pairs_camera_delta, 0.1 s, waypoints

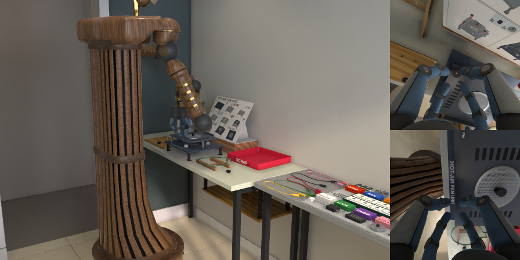R -92 19 2743, 0 98 22, 97 5 -22, 36, tips 0 -28 179, 27 0 179, 0 28 179, -27 0 178. L 2 -37 2992, 0 98 22, 98 -4 20, 44, tips 0 32 179, 31 0 179, 0 -31 179, -32 0 179. Base. Camera 789, 0 -98 -22

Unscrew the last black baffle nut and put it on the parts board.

R: position x=+0 y=+0 z=+0 grip=-1 thumb thumb_x=+0 thumb_y=+0 thumb_z=+0 index index_x=+0 index_y=+0 index_z=+0 middle middle_x=+0 middle_y=+0 middle_z=+0 ring ring_x=+0 ring_y=+0 ring_z=+0 | L: position x=+4 y=+0 z=-2 rotation rx=-0.1 ry=+18.0 rz=+4.1 grip=-1 thumb thumb_x=+0 thumb_y=+0 thumb_z=+0 index index_x=+0 index_y=+0 index_z=+0 middle middle_x=+0 middle_y=+0 middle_z=+0 ring ring_x=+1 ring_y=+0 ring_z=+0 | base forward=+0 left=-1 turn_left=+0.0
